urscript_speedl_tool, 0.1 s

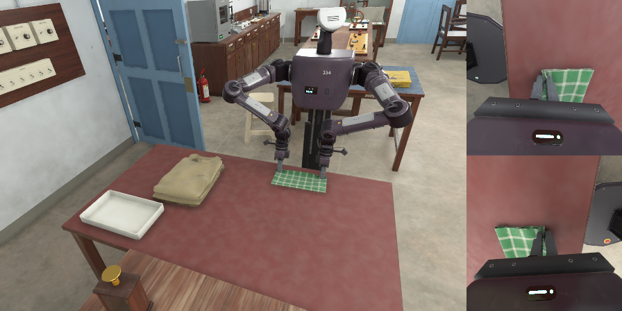R 191 916 1222, -8 97 -22, 34 23 91, 6. L 402 916 1144, -8 97 -22, -34 -23 -91, 7. Base. Camera 932, -4 55 83, 100 7 0

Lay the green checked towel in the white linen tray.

speedl(in_tool([0.001, -0.007, 0.002, 0.14, 0.00, 0.00]), a=5) # right
rq_move(244) # right
speedl(in_tool([0.002, 0.008, -0.003, -0.14, 0.00, 0.00]), a=5) # left
rq_move(241) # left
set_base([0.000, 0.000, 0.00])
